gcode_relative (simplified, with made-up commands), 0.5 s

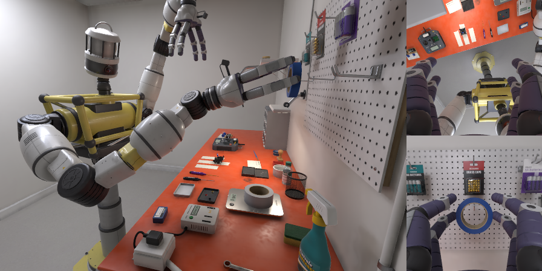R 1075 -87 1375, 92 20 34, 22 -98 0, 94, tips 29 -60 235, 29 60 235, -29 65 235, -29 -65 235. L 535 200 1499, 0 0 -100, -7 -100 0, 202, tips 29 117 235, 29 -117 234, -29 -117 234, -29 117 234. Camera 1146 -841 1333, -44 87 -24, 89 45 0

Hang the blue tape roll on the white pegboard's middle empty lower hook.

T1 G91 G1 X52.4 Y12.1 Z-3.5 A-0.1 B0.3 C0.3 S94.3
T1 M100 (ring) 0.0 1.0 -0.5
